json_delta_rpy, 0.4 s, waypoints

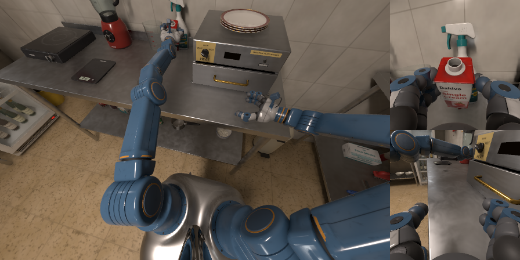R 457 -98 88, 33 92 -21, 94 -34 0, 85, tips 0 -55 116, 15 53 117, -15 53 117. L 867 357 160, 98 20 7, 20 -98 -3, 47, tips 0 37 116, 16 -34 117, -15 -32 117. Camera 47 17 495, 51 13 -85, 25 -97 0

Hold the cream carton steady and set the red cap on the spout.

{"right": {"position": {"x": -0.3, "y": 0.4, "z": 0.1}, "rotation": {"roll": 0.0, "pitch": 0.0, "yaw": -0.5}, "grip": 0.75, "thumb": {"thumb_x": 0.0, "thumb_y": -1.1, "thumb_z": -0.3}, "index": {"index_x": 0.0, "index_y": 0.4, "index_z": 0.0}, "middle": {"middle_x": 0.0, "middle_y": 0.4, "middle_z": 0.0}}, "left": {"position": {"x": -0.5, "y": 1.9, "z": -16.0}, "rotation": {"roll": -0.1, "pitch": 0.4, "yaw": 0.0}, "grip": 0.29, "thumb": {"thumb_x": 0.0, "thumb_y": -9.1, "thumb_z": -2.5}, "index": {"index_x": -0.6, "index_y": 10.0, "index_z": -3.0}, "middle": {"middle_x": 1.0, "middle_y": 4.8, "middle_z": -0.9}}}
